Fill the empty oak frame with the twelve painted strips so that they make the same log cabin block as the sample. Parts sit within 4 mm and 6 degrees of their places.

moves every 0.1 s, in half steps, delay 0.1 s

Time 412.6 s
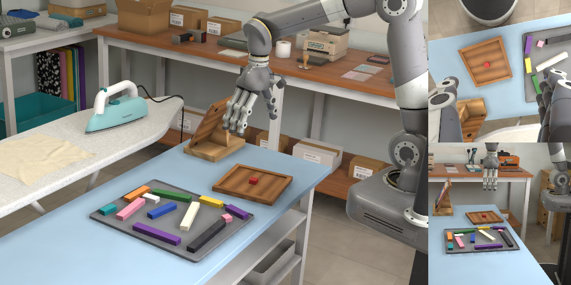C523 R537664686500600500428500431152t500408676i530590678m500590678r470590678e619564641

hold
Ri500503499r500503499
Ri500513494r500513494
Ri500520490r500520490
Ri500528483r500528483
Ri500522485r500522485
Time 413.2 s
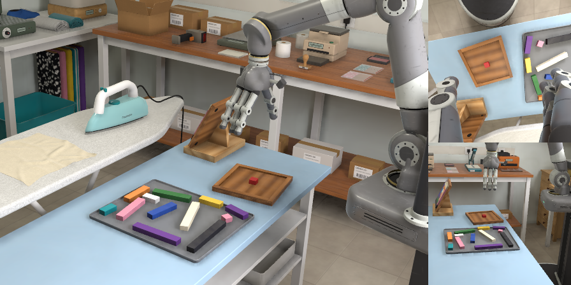C523 R537664686500600500428500431152t500408676i530602673m500590678r470602673e619564641

Ri500512491r500512491
Ri500506495r500506495
hold
Rt500501500m500499500
R499500506500504500500t500509500m500491500
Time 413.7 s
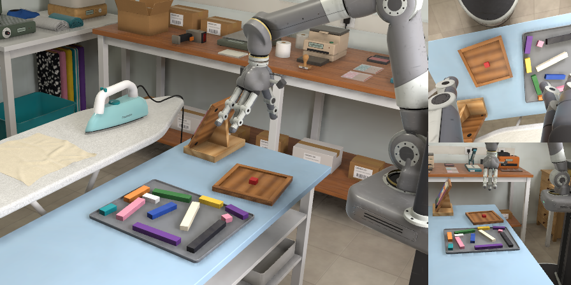C523 R537664686500600500428500431152t500407676i530623658m500590678r470623658e619564641

R498500511500512500500t500512500m500488500
R491498530498532501500t500511499m500489499
R484494554498558504500t500509499m500490499
R477492576498580504500t500507500m500489500
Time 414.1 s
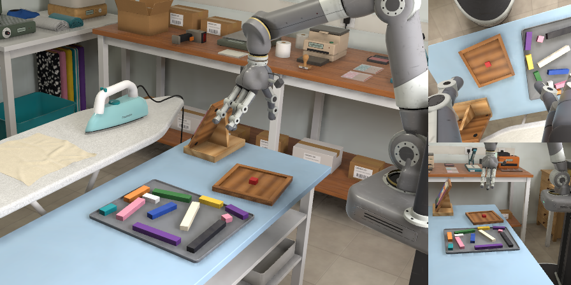C523 R536664689500600500420500440136t500418676i530623658m500578678r470623658e618564643

R475490584499592506500t500507500m500488500
R476490589499594506500t500507500m500488500
R476488589502596506500t500507500m500488500
R474486590503596505500t500508500m500488500
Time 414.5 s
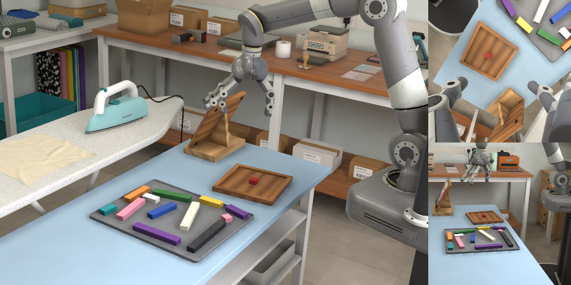C523 R531662707496600500400496503114t500427676i530623658m500564678r470623658e611569651

R474486587503596505500t500508499m500488500
R474488587504596507500t500509500m500488498
R476488589506594506500t500509499m500488492
R474486587507596503500t500510500m500488487
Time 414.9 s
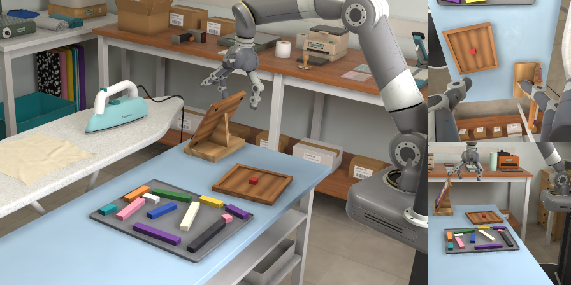C523 R525659726495600505429493570091t500435676i530623658m500550678r470623658e601575658

R474488587507596503500t500510500m500488485
R476492582507590503500t500510500m500489490
R478492575506580501500t500510497m500489495
R483494557506562501500t500512490m500491498
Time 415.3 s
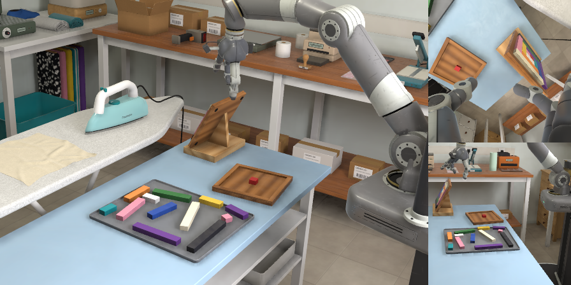C523 R520656745499599511493489599064t500446676i530623658m500533662r470623658e588587666

R490498536504538499500t500512486
R497498517503516501500t500512485m500496500
Rt500511490
R498500501t500508495
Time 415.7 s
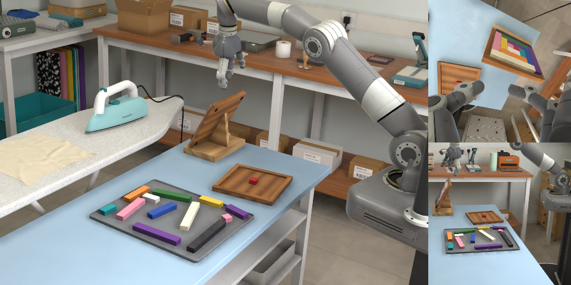C523 R517656754504599513526486596040t500462663i530623658m500525660r470623658e581598673

R499500498500500500500t500506499m500499500
Rt500505501
R500500500t500506501
Rt500504500i500501499m500497499r500501499 B500500502
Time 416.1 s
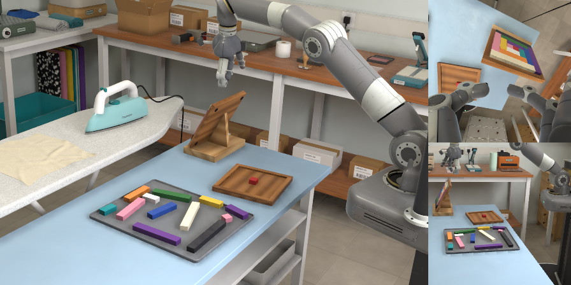C523 R517656754503599513526486596030t500470658i530623658m500523660r470623658e581598673

Rt500500499m500499500 B500500509
Rt500501499i500499500m500496498r500499500 B500500520
Rt500501500i500502498m500501500r500502498 B500500530
R498500497i500504496r500504496 B500500540
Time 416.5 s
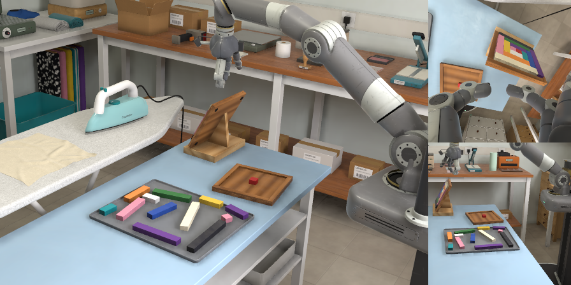C523 R513656750503599513523487596025t500473657i530622659m500521660r470622659e580599671

Ri500503497r500503497 B500500548
R498498497i500505496r500505496 B500500556
B500500563
B500500569
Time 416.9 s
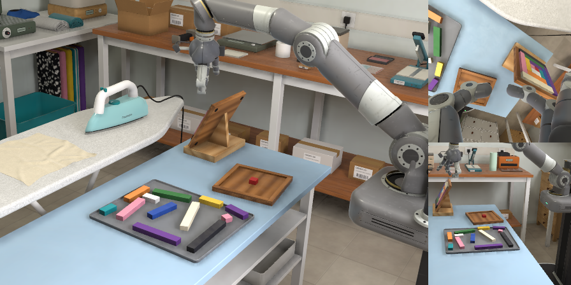C523 R495656729501599513509487599025t500474658i530621661m500522660r470620661e572598660

R500500500 B500500574
B500500577
R499500498i500502498r500502498 B500500579
B500500579
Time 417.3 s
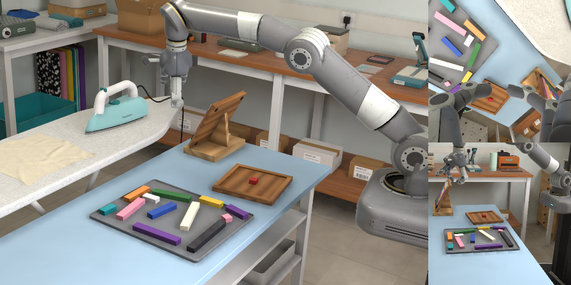C523 R473656691498599513487486598025t500475658i530624658m500522660r470624658e564599641

B500500578
B500500576
B500500573
B500500568
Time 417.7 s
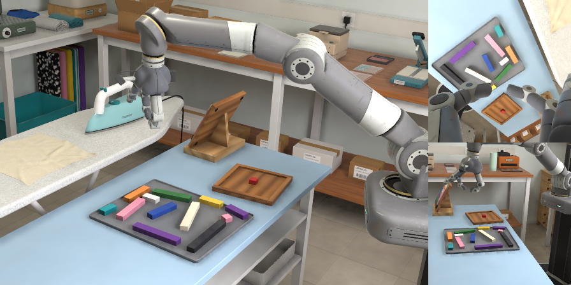C523 R460656646495599513464486592025t500475658i530623659m500522660r470623659e559599619

R500500502 B500500561
B500500554
B500500546
R500498502 B500500537
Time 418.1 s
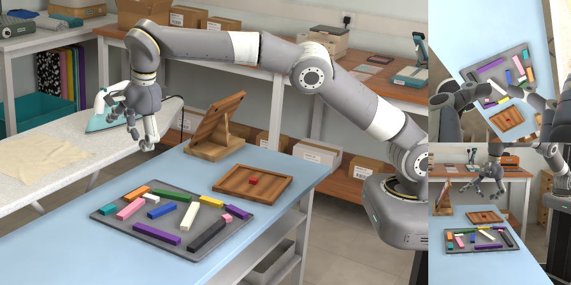C523 R457656609493599512447486584025t500475658i530623659m500522660r470623659e560599601

R501498504 B500500528
R501500504 B500500518
B501500508
R499500504 B508500501
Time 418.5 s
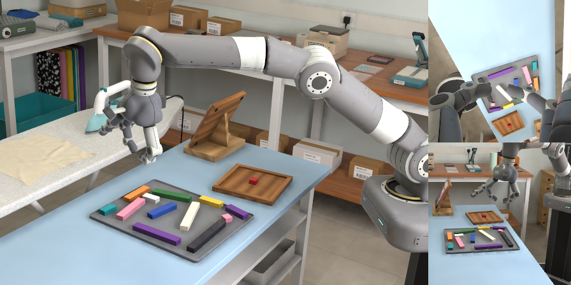C523 R458656592492599511440486579025t500475658i530623659m500522660r470623659e561599593

B522500499
B537500499
B548500499
B552500499
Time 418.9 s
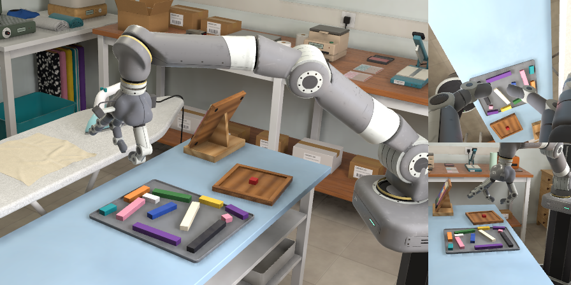C523 R449655591491599511440486579025t500475658i530623659m500522660r470623659e553598592

R500500500 B550500500
B543500500
B530500500
B514500500
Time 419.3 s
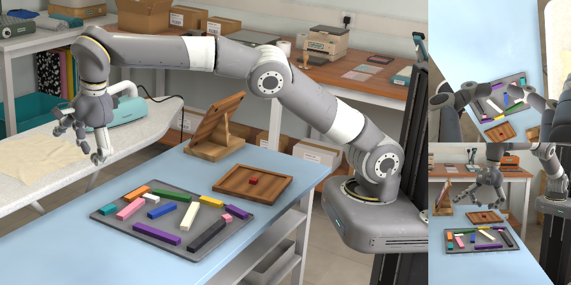C523 R427656588492599511440486579025t500475658i530623659m500522660r470623659e531599590

hold
hold
hold
hold
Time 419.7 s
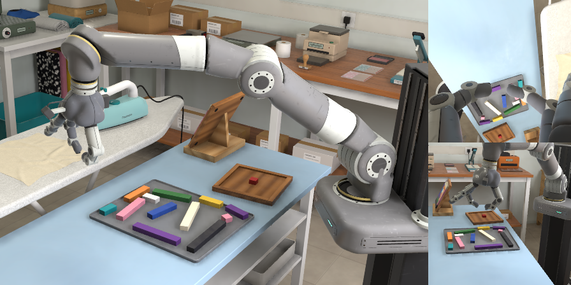C523 R424655588491599511440486579025t500475658i530623659m500522660r470623659e528599589

hold
hold
hold
R509502505
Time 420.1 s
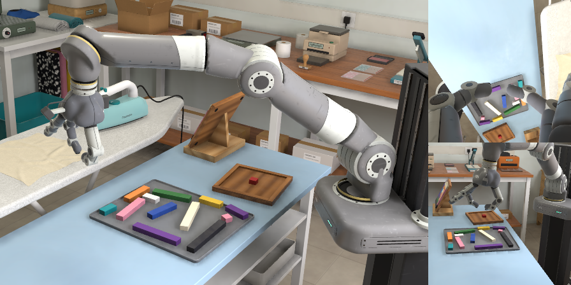C523 R424656588492599511440486579025t500475658i530623659m500522660r470623659e528599589

R520506511
R539514522502502501500
R554524533
R566532537500502500500
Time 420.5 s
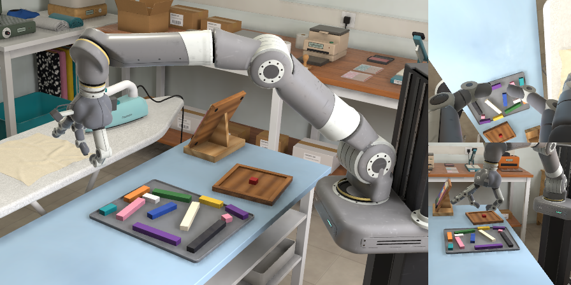C523 R430658591491599512440486579025t500475658i530623659m500522660r470623659e533592590

R577544542
R583554547500502500500
R594564553500504500500
R602574559
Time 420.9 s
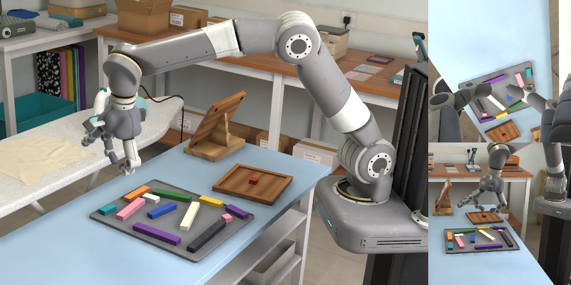C523 R447669601491599511442485580025t500475658i530623659m500522660r470623659e548579593

R606580561501504498500
R608582561
R608582561501504498500
R608582561
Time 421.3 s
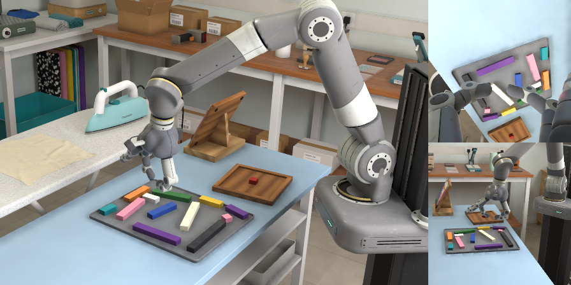C523 R470687615491599512444486581025t500475658i530623659m500522660r470623659e561570598

R608582561
R607580563500504500500
R608578561
R606576561501504498500
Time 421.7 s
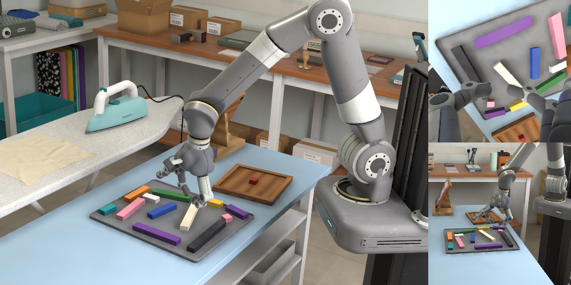C523 R494705628491599512445486583025t500475658i530623659m500522660r470623659e567567603

R601564557501504498500
R592548552
R567530539500502500500
R539516522
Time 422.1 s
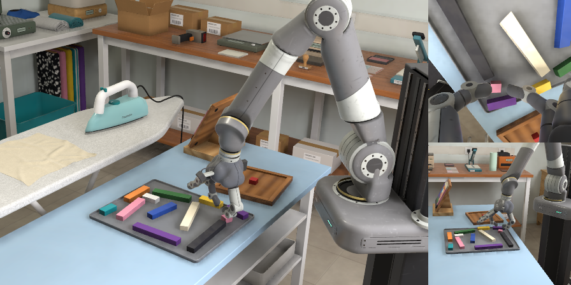C523 R515718640492599512447486584025t500475658i530623659m500522660r470623659e568566608

R516506509
hold
hold
hold
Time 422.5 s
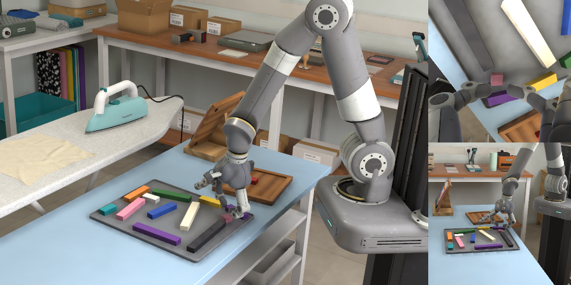C523 R518719642492599512447486584025t500475658i530623659m500522660r470623659e569566610

R501512498
R499522497500502500500
R498524499
R498520499
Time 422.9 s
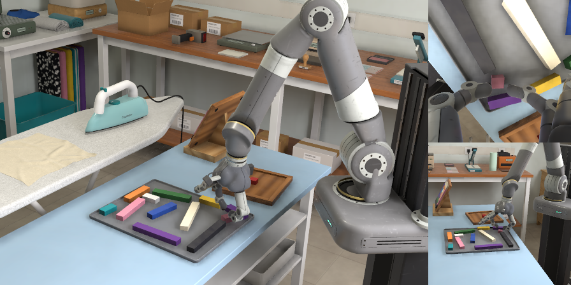C523 R518722642493599512448486584025t500475658i530623659m500522660r470623659e566567610

R500514500
R500510500
hold
hold
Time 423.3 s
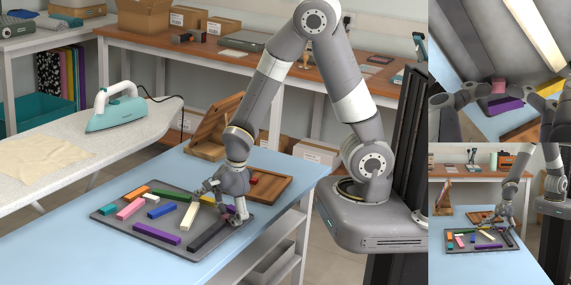C523 R518725642493599512448486584025t500475658i530623659m500522660r470623659e562569611

R500500500
hold
Rt500504500i500502498m500496500r500502498
Rt500505500m500495500
hold
Rt500504500m500495500
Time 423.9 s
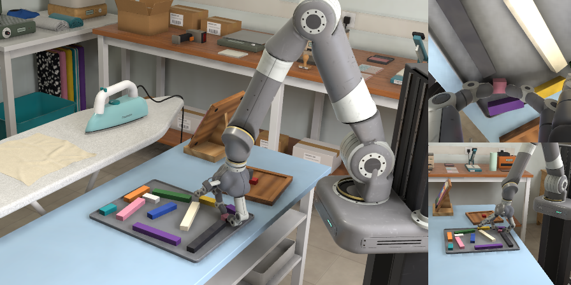C523 R518725642492599512448486584018t500478658i530622659m500519660r470622659e562569611

Rt500500499i500502498m500498499r500502498
Ri500499501m500497498r500499501
Ri500497502r500497502
Rt500502500i500497503m500497499r500497503
Ri500497502r500497502
Ri500495504r500495504
hold
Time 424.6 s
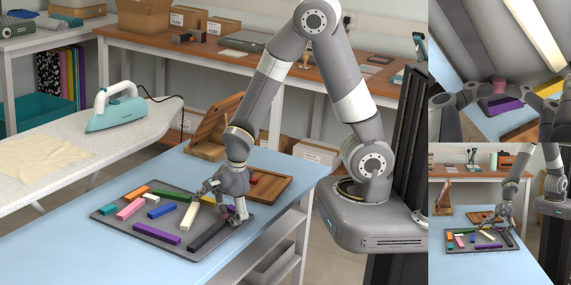C523 R518725642492599512448486584017t500478658i530618663m500519660r470618663e562569611

R500496500t500501499i500495503r500495503
R500474500
R499452502
R506448508500498500500t500502499i500498501r500498501
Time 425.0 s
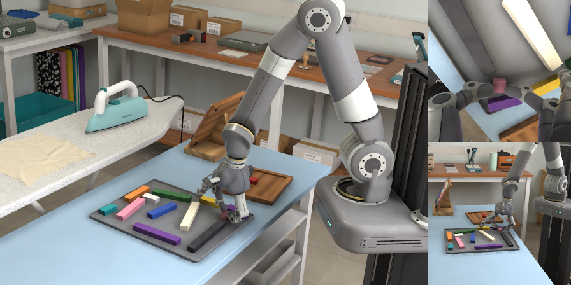C523 R518721642492599512448486584017t500478658i530612667m500518660r470612667e565568610

R509456522501494498500
R521468556501486498500
R533480585500478500500
R542492601500476500500
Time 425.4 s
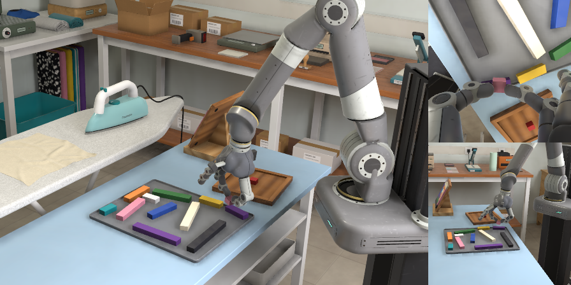C523 R522713651492599512442486580017t500478658i530610667m500518660r470610667e575564612

R543498605501476498500
R543500605501474498500
R543500605500474500500
R543502605500474500500
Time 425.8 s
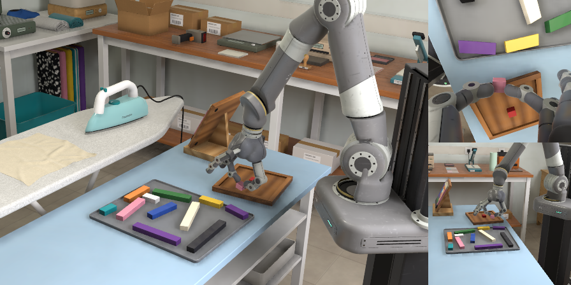C523 R531712673490599509427486567017t500478658i530610667m500518660r470610667e577564622

R544504608503474499500
R545508606503474499500
R544516603502474501500
R537522590502478501500
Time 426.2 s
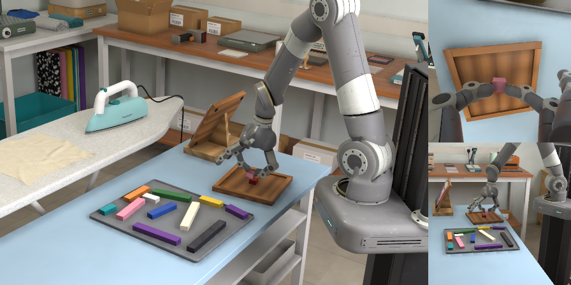C523 R540713697489599507415486551017t500478658i530610667m500518660r470610667e577567635

R525518559500486500500
R512508527500492500500
R503502509
R501500503
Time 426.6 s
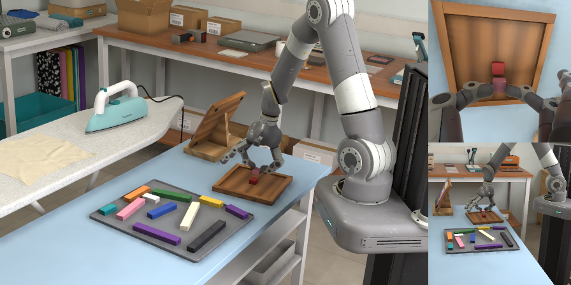C523 R545716708488599506411486543017t500478658i530610667m500518660r470610667e577571646

hold
hold
R501504498
R501510496
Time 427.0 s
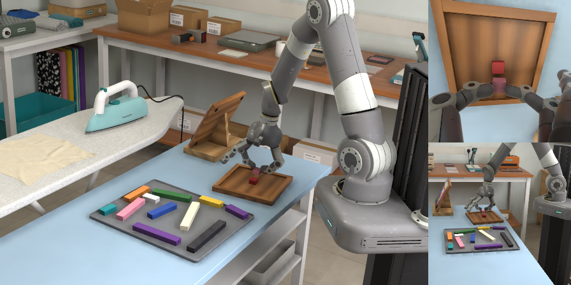C523 R545717708488599506411486543017t500478658i530610667m500518660r470610667e577571646

R501512496
R499512497
R498516499
R499518497
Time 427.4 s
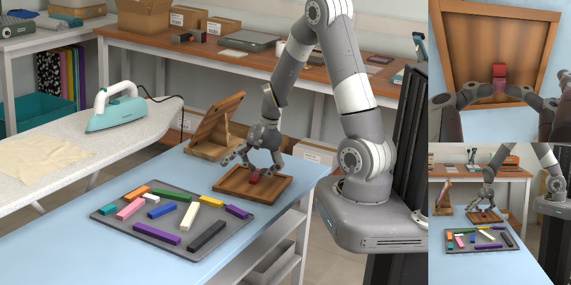C523 R545719708488599506411486543017t500478658i530610667m500518660r470610667e576572647

R499514497
R499510497
hold
hold
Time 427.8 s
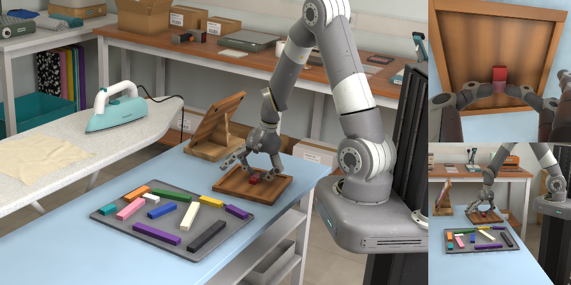C523 R545722707488599506411486543017t500478658i530610667m500518660r470610667e575574649

hold
Rt500501500m500498499
Rt500500499m500499500
Rt500498500m500502500
Rt500497500m500503500
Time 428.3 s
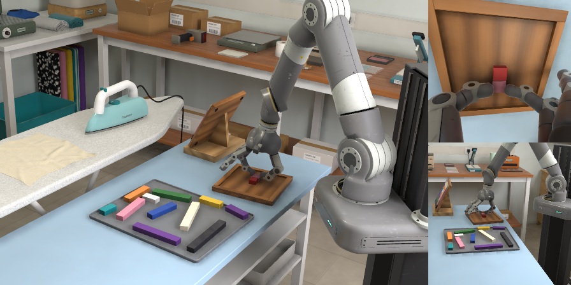C523 R545722707488599506411486543017t500478658i530610667m500518660r470610667e575574649

Rt500497500m500504500
Ri500507495m500504500r500507495
Rt500499500i500510493m500502500r500510493
Ri500510493r500510493
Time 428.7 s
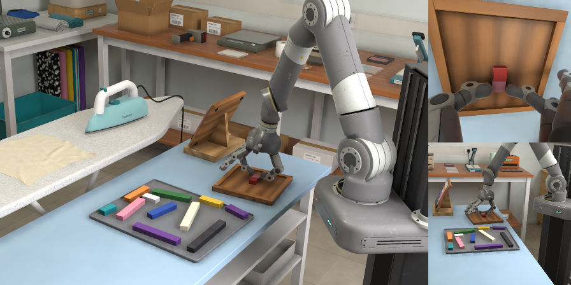C523 R545722707488599506411486543023t500475658i530611667m500522660r470611667e575574649

Ri500508494r500508494
Ri500505496r500505496
hold
hold
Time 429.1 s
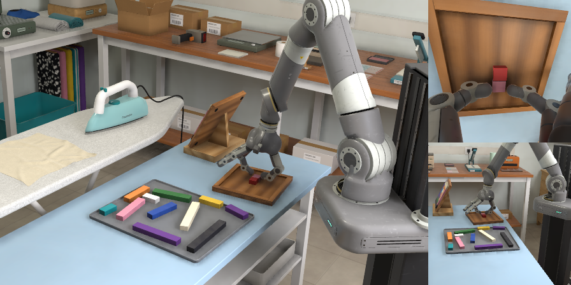C523 R545722707488599506411486543025t500475658i530623658m500523660r470623658e575574649

R500490500i500501499r500501499
R501476498500498500500
R496468488500492500500
R488470466500480500500
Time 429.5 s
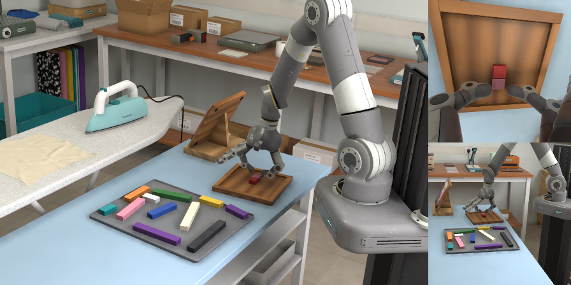C523 R545719707488599506410486542025t500475658i530624657m500523660r470624657e576572648

R478478440500462500500
R470486412500444500500
R463492395500432500500
R461496388498430499500
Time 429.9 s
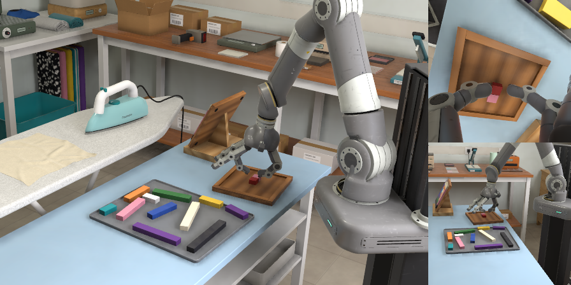C523 R540715691486599502401486509025t500475658i530625657m500523660r470625657e580568640

R460502386498428499500
R460506386498428499500
R462510392498430499500
R464518399497436501500
